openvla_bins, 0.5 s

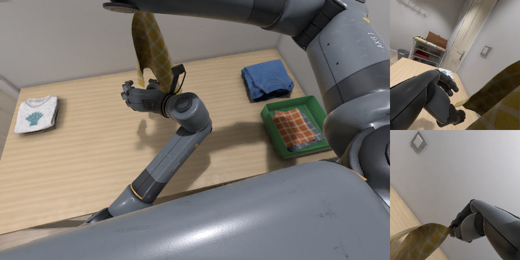R -110 -293 394, 16 17 97, -37 -90 22, 0, tips 15 44 123, 24 51 125, 6 51 126, -13 47 121. L -163 -139 543, -25 -56 79, 96 -25 13, 44, tips 17 -17 123, 26 -77 125, 6 -77 125, -15 -77 121. Base. Camera 666, 0 -46 -89

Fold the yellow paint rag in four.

128 128 128 128 128 128 0 128 128 128 128 128 128 128 128 128 128 128 128 121 111 136 128 128 128 116 128 128 128 128 128 128 128 128 128 128 128 128 128 128 128
